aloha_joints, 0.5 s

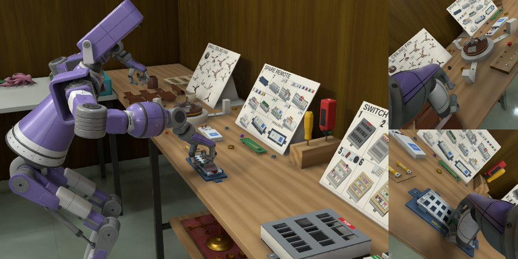R joints 135 83 -110 115 68 -47 22, 512 -346 18, 4 -10 -99, 95 30 1, 7, tips 18 31 106, 19 63 108, 6 44 68, -10 41 59. L joints 135 129 -80 132 99 -71 -3, 291 443 127, 0 0 -100, -100 9 0, 6, tips 17 -32 107, 18 -62 108, 7 -44 74, -10 -40 66. Torso joints 293. Base. Camera 329 -1854 696, 9 94 -34, 99 -11 -3
[2.357, 2.259, -1.404, 2.296, 1.723, -1.232, -0.044, 0.06, 0.017, -0.032, 0.107, 0.018, -0.062, 0.108, 0.007, -0.044, 0.074, -0.010, -0.040, 0.066, 2.354, 1.451, -1.917, 2.013, 1.186, -0.812, 0.375, 0.07, 0.018, 0.031, 0.106, 0.019, 0.063, 0.108, 0.006, 0.044, 0.068, -0.010, 0.041, 0.059, 0.293, 0.000, 0.000, 0.000]

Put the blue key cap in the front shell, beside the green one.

[2.316, 1.991, -1.500, 2.056, 1.675, -1.126, -0.101, 0.11, 0.017, -0.029, 0.107, 0.018, -0.065, 0.108, 0.006, -0.044, 0.074, -0.010, -0.041, 0.065, 2.440, 1.487, -1.837, 2.043, 1.301, -0.951, 0.306, 0.08, 0.018, 0.031, 0.106, 0.018, 0.063, 0.108, 0.006, 0.044, 0.073, -0.010, 0.040, 0.064, 0.292, 0.000, 0.000, 0.000]
